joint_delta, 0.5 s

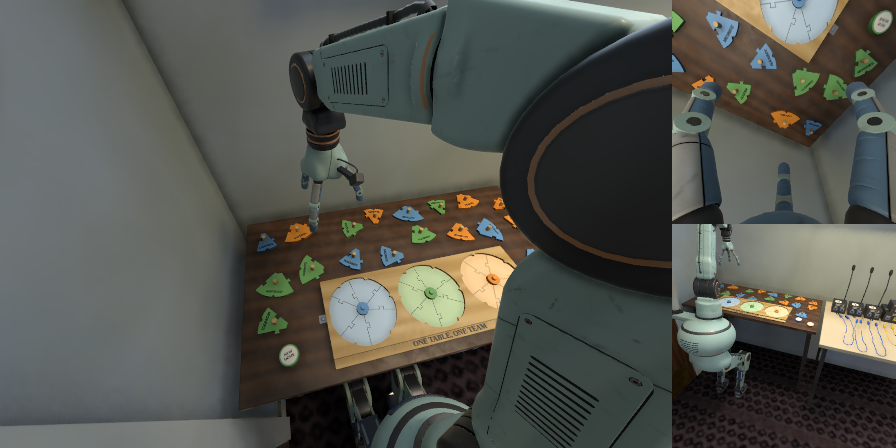R joints -18 7 89 -3 74 -71, 433 132 1054, 0 0 -100, 0 100 0, 142, tips 0 -82 147, 71 41 147, -71 41 147. Torso joints 174. Base. Head -13 50. Camera 54 193 1420, 63 -14 -76, -22 -98 0

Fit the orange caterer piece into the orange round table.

R498492505497497503500 T466 B500500500
